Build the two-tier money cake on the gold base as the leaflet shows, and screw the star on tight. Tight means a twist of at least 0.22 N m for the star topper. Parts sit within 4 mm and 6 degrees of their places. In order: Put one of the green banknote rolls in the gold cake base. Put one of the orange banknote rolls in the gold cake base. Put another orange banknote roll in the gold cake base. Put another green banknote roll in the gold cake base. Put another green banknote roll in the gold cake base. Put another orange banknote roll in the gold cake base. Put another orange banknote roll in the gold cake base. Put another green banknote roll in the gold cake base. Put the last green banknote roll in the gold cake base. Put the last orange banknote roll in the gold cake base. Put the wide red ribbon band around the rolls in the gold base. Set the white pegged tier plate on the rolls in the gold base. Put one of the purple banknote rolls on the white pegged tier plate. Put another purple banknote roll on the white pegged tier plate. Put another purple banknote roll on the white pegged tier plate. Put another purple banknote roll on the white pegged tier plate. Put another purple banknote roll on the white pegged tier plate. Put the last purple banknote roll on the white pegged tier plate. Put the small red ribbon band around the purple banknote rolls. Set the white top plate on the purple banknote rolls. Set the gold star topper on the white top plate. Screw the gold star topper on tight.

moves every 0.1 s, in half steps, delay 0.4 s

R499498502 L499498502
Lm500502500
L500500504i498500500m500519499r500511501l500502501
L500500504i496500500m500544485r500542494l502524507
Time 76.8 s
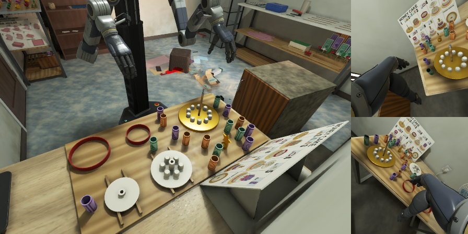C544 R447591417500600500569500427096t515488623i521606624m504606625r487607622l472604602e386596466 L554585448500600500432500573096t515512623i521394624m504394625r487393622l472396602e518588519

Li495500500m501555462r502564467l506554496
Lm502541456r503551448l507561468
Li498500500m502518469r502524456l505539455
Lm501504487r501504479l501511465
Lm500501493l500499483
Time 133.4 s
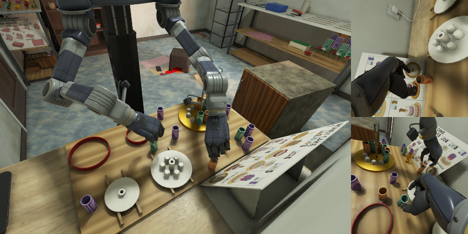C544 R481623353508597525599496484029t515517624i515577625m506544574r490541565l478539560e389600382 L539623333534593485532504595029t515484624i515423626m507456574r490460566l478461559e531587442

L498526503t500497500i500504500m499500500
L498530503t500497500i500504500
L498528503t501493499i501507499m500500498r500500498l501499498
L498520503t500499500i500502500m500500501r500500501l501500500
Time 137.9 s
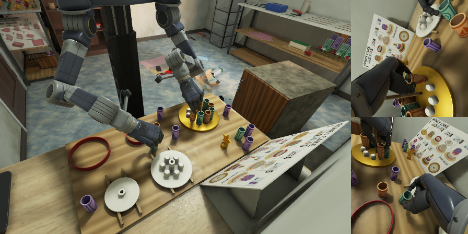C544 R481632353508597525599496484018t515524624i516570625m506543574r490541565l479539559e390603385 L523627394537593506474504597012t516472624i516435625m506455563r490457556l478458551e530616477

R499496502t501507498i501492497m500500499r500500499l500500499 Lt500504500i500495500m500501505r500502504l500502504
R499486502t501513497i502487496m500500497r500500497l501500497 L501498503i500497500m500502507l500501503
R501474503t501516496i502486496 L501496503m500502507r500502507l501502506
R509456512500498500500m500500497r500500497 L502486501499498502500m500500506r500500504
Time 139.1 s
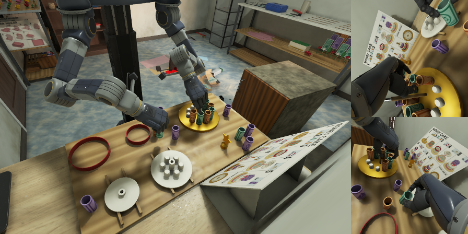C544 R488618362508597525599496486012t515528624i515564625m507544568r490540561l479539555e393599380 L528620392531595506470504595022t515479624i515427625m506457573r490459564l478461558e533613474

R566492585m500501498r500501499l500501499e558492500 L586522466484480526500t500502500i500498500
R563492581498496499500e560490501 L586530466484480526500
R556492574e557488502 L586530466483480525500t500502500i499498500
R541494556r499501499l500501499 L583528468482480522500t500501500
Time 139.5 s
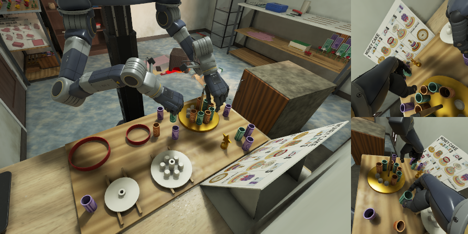C544 R502612379506596526599497488012t515528624i515564625m507544565r490541558l479540552e403596378 L544613385513599502457504590024t515481624i515426625m506457574r490459566l479461559e538608470

R525496536501500498500 L573526472484482518500i500499500
R510496518 L552520480487486513500
R501498505 L532512487490492508500
L513506494
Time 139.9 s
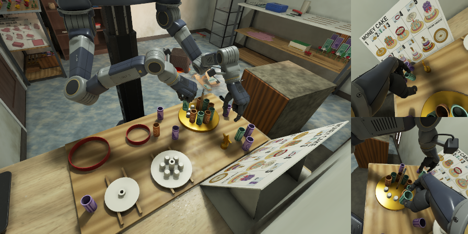C544 R516611396506597525600496491012t515528624i515564625m507545563r490542557l478541551e415594378 L563618377493599491443503582027t515483624i515424625m506457574r490460566l479461559e539606470

L503502499498498499500
hold
hold
hold
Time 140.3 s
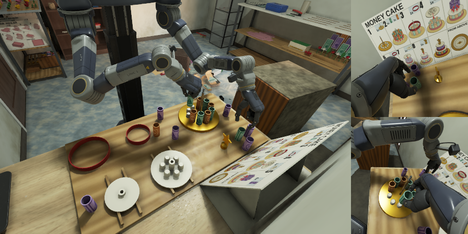C544 R520610401506596526600496491012t515528624i515564625m507545563r489542556l478542551e419593379 L575623372483597481435503576028t515483624i515423625m506457574r490460566l479461559e540605469

hold
hold
L496498500
hold
hold
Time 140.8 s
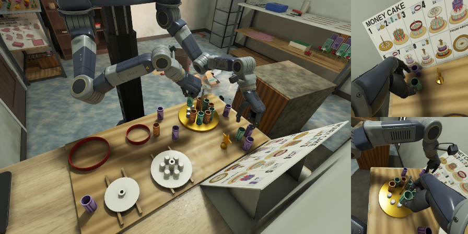C544 R519610401506596526600496491012t515528624i515564625m507545563r489542556l478542551e419593379 L576623371483597480434504575028t515483624i515423625m506457574r490460566l479461559e540605469

hold
R497506501 L497504501i500501500
R498516499 L497510501
R498532499 L497518501t500495500i500505500
R497544501 L497524501t500497500i500503500
R497552501 L497528501t500496500i500504500e497504505
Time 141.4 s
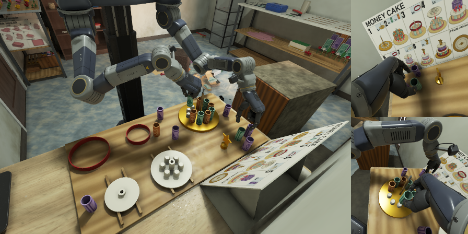C544 R519610401506596526600496491012t515528624i515564625m507545563r489542556l478542551e419593379 L576623371483597480434504575028t515483624i515423625m506457574r490460566l479461559e540605469

R497552501 L497526501t501492499i501508499m500500498r500499498l500500498
R499544502 L497520501t500499500i500502500m500499500r500500501l500500501
R499534502t501511497i502489497 L497512501t500495499i500506499m500500499r500500499l500500499
R497522501t500504499i500496499 L499506502t499498500i499503500m500500502r500500501l500500501
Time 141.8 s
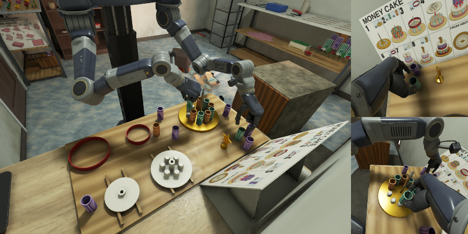C544 R519617401506596526600496491012t515528624i515564625m507545563r489542556l478542551e418597381 L576627371483597480434504575024t515480624i515426625m506457574r490460566l479461559e539606469

R497514501t500499500i500501500 L499502502m500500501
Rt500498500i500502500 Lt500502501i500499501
Rt500497500i500503500 Lt501497500i501504499m500500499
Rt500496500i500504500 Lt501493499i501508498m500500497r500500497l500500497
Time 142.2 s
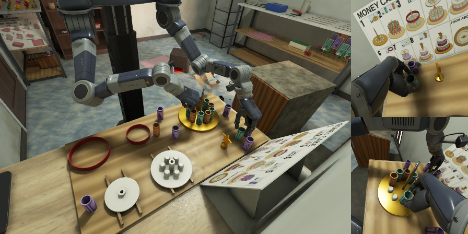C544 R520627401506596526600496491012t515528624i515564625m507545563r489542556l478542551e416601384 L575632371483597480434504575018t515476624i516431625m506456573r490460566l479461559e538607470

Rt500495500i500506500m500499505r500500503l501498503 Lt501492498i501508498l501500497
Rt500497500i500504500m500499506r500499504l500499503 L497488501m500500497r500500497
R496496502m499500506r500498507l501498506 L497472501t500493499m500500497r500500497l501499498
R496486502m499500506r500500504l500499504 L495452504t500493499i500507499m500500497l500500498
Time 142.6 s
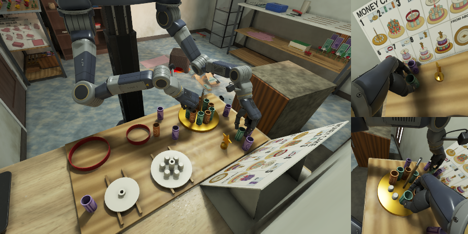C544 R520629401506596526600496491016t515525624i515567626m507545563r489542556l478542551e415602385 L575632371483597480434504575016t515476624i515433625m507457574r490460566l479461559e538608470

R497474501m500500505r500500503e504482486 L492440509m500500497r500500497l500500498
R491460495500502500500m500499504r500500502l500500502 L483442527500502500500t501492498i501509498m500500497r500500497l500500498
R480452487500508500500t500499500i500501500m500500502 L470450545t501491498i502510497m500500497l500499498
R461462476500516500500r500500502l501500502 L456460564500502500500t501490498i502511497m500500497r500499497l500499498
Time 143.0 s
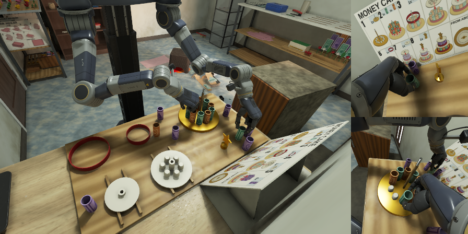C544 R519629401506596526600496491022t515521624i515572626m507544568r490541560l478540554e415602385 L575630371483597480434504575013t515474624i516435625m507456570r490460562l479461556e538607470

R441482462500524500500t500498500i500502500m500500501r500500502 L447470580t500488497i501511497m500500497l500499498e486530546
R425500450500532500500 L442476587502504501500t501486497i501512497m500499498
R418508443500536500500t500498500i500502500r500499501 L441478586i502513496r499499499l500499499
R416510442501536503500e426528525 L441478586502504501500m500499499
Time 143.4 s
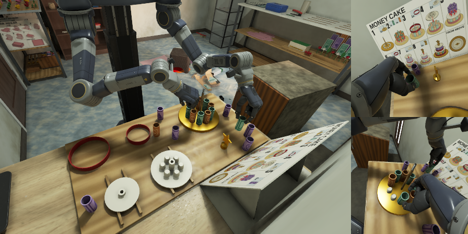C544 R518621400507596525599496489023t515521624i515573626m506543573r490541564l478540558e415599382 L572618376483596480435504576012t515473624i516435625m507456566r490460559l479460553e540607472

R416510442501536503500t500498500i500502500e431524528 L441478586502504501500i502514496r500498499
R420512447499534502500e437526534 L434480577502504501500
R427510451500532500500t500498500e449524534 L426484567502504501500
R446508462500524500500 L415488551502504501500
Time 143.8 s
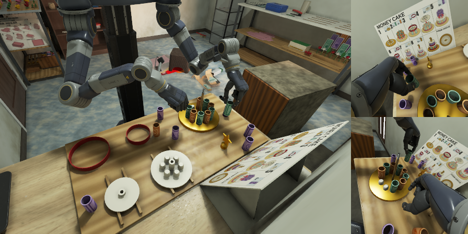C544 R503620389513596523594495466025t515519624i515575626m506543574r490541566l479540559e400604384 L560612394483596480436505577012t515472624i515435625m507456563r490459557l478459551e535614482

R465504476499514502500 L407494537502504501500
R483502490499506502500 L416504526502504501500
L432512519
L456514511
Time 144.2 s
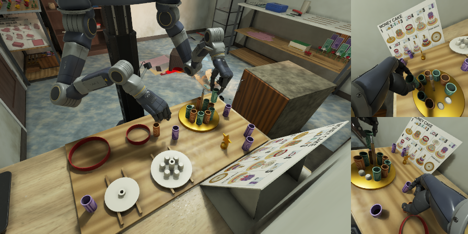C544 R486622376519596519582496443028t514517624i515577626m506543574r490540566l479540559e386610392 L546608410483596480437505578012t515473624i515436625m507455563r490457556l478458551e528620489

L477514507
L491508504502502501500
hold
hold
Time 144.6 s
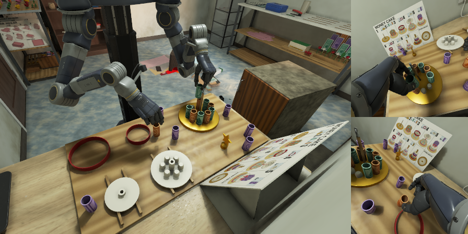C544 R482623373520596518578496438029t514516624i515577626m506543574r490540566l479540559e383612394 L530608416483597481439505579012t515473624i515436625m507455563r490457556l478458551e519625490

L499500502
hold
hold
hold
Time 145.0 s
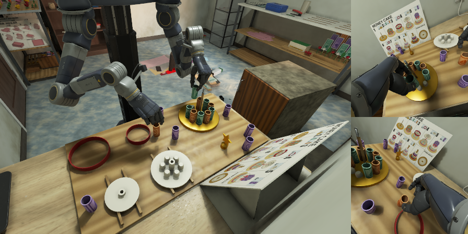C544 R482623373519597518578496438029t514516624i515577626m506543574r490540566l479540559e384612394 L526610417482597482440504580012t515473624i515436625m507455563r490457556l478458551e516626491

hold
L501500503
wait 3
R499504502t501501500 L500506500
R499510502i500498500 L500516500
R499518502t501506499i501494499m500500499r500500499 L502532501
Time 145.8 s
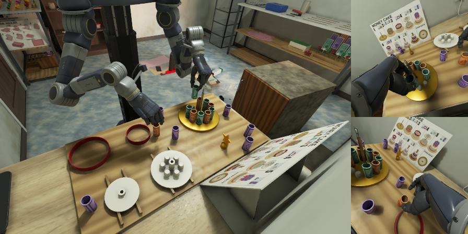C544 R482623373519597518578496438029t514516624i515577626m506543574r490540566l479540559e384612394 L526610417482597482440504580012t515473624i515436625m507455563r490457556l478458551e516626491

R499526502t500503500i500496500m500501500r501500500 L499546502
R499530502t500503500i500497500 L499552502
R499528502t500507499i500493499m500500498r500500498l500500498 L499550502
R499520502t500501500i500498500m500500501r499500500l500499500 L499544502
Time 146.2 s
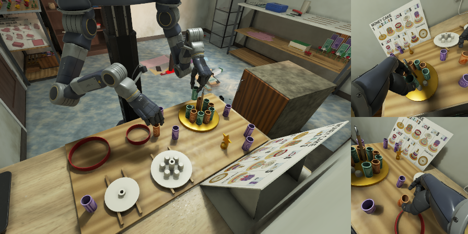C544 R482624373519597518578496438028t515517624i515576626m506543574r490540566l479540559e383612395 L526613417482597482440504580012t515473624i515436625m507455563r490457556l478458551e514627492

R499512502t500505499i500494499m500500499r500500499 L499536502t501489497i501510497
R500506500t500502501i500497501m500500501r500500501 L499524502t500496499i500503499
R500504500l500500501 L499514502t500501500i500499500
Rt500502501i500502501m500500501 L502506501t500502500i500498500
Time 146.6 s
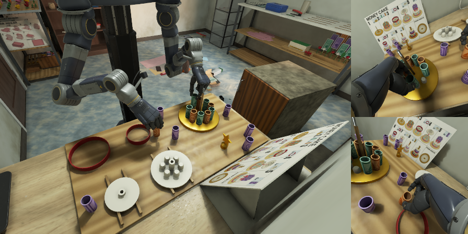C544 R482631373519597518578496438018t515524624i516569625m506544573r490540565l479540558e383615399 L526624417481597482440504580012t515473624i515436625m507455563r490457556l478458551e500630497

Rt500503499i500496498 Lt500503500i500497500
Rt500508498i501491497m500500497r500500498l501501498 Lt500504500i500496500
R499496502t501512497i502486496r500500497 Lt500504500i500495500m500501505r500502504l501502502
R501486503t501512497m500500497l501501497 L499498502m500501506l501503503
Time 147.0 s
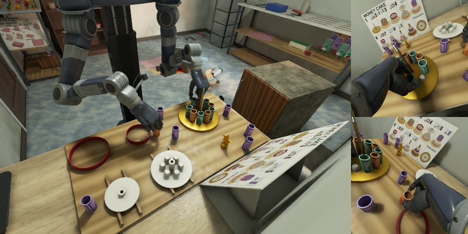C544 R482632373519597518578496438015t515525624i515567626m506543573r490540566l479539559e383616400 L526629417482597482440504580014t515474624i515434625m507455563r490457556l478458551e492631499

R501472505t501514496i501488497m500500497r500500497l501500498 L499496502m500500506r500502507l500502505
R512456515m500500497r500500497l500500498e511478467 L501490503m499500506
R526444527m500500497l500500498e525470455 L506480506i500499500m499500506r500501504l500500502
R546444544t501512497m500500497r500500497l500500498e547470454 L522468514m500500502l501500502
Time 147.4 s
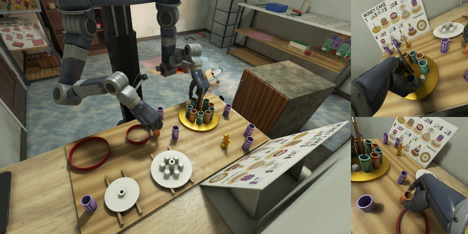C544 R482632373519597518578496438013t515527624i516565625m506544571r490540564l479540558e383616400 L526629417482597482440504580021t515478624i515429625m507456565r490458558l479460552e491631499

R563452562e565472455 L540460520t500503500i500498500m500500502r500500502
R572454570i502487496m500500497r500501497l500501498e580470457 L559460529i500498500l500500502e570490496
R573456573e590466464 L573464538499502502500t500504500i500497500l500500502e572486502
R575462574e594466473 L577466540m500500501r500500501e565484505
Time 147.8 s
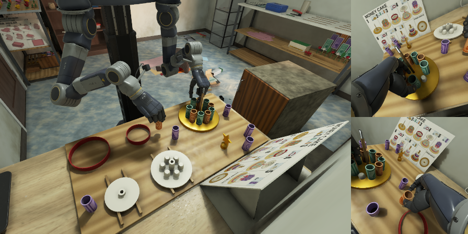C544 R486622377519597518578496438012t515528624i515565625m507544568r490540561l479540555e386612394 L527626417482597482440504580022t515479624i515427625m506456573r491460564l478461556e494630498

R575470574m500501498r500501498l500501498e595466486 L568468534500502500500i500498500
R573484573e590472499 L551476524t501501500
R567496567e579480508 L532486517
R550502552i502488497r499502499e559488510 L514494508
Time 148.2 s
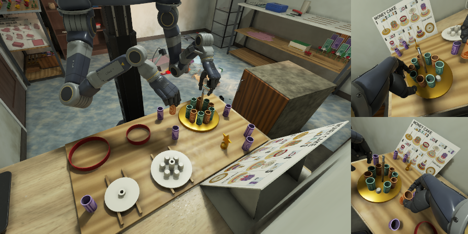C544 R502612392519597518578496438012t515528624i515565625m507544565r490541558l479541553e402605385 L541618424481596481440504580027t514482624i515424625m506456574r490460565l479461559e508628498

R531504533
R514502516
L496498500
hold
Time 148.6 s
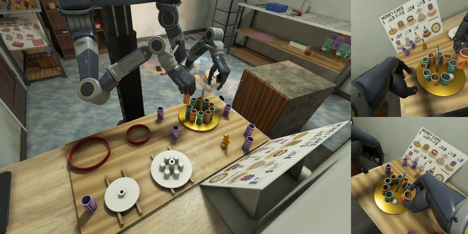C544 R516610405519597518578496438012t515528624i515565625m507545563r490541556l478542551e422599384 L551614428481596482441504580029t515483624i515423625m506456574r491460566l479461559e517625499

hold
hold
hold
hold
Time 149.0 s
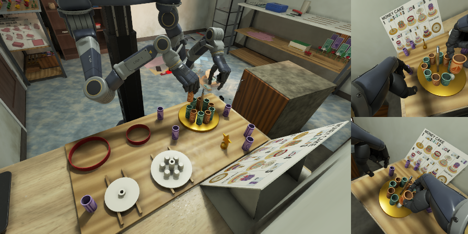C544 R520610410519597518578496438012t515528624i515565625m507545563r490543556l478542551e427598385 L551614429481596482441504580029t515483624i515423625m506456574r491460566l479461559e518625499

R496498500 L497498501
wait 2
L497498501
hold
R497500501
R497506501
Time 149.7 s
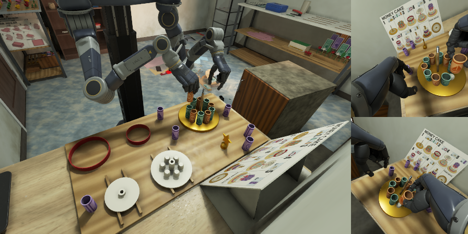C544 R520610410519597518578496438012t515528624i515565625m507545563r490543556l478542551e427598385 L551613429481596482441504580029t515483624i515423625m506456574r491460566l479461559e518625499

R497516501
R497532501
R498544503
R498550503
R497552501e479520511
R498544499500502500500
